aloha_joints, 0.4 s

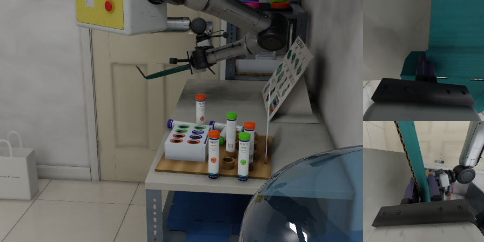R joints 63 31 -116 118 -37 -39 3, 394 31 1047, 51 80 -31, 5 34 94, 24. L joints 52 26 -65 80 68 -68 -11, 580 86 1009, 10 -39 -91, -83 -54 15, 0. Torso joints 540. Base. Camera -1097 -1389 1528, 67 66 -34, 70 -71 0
[0.901, 0.453, -1.141, 1.392, 1.191, -1.191, -0.191, 0.00, 1.103, 0.548, -2.019, 2.053, -0.650, -0.688, 0.044, 0.25, 0.540, 0.000, 0.000, 0.000]

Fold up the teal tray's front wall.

[0.902, 0.452, -1.141, 1.391, 1.193, -1.193, -0.191, 0.00, 1.104, 0.548, -2.019, 2.053, -0.650, -0.687, 0.044, 0.00, 0.540, 0.000, 0.000, 0.000]
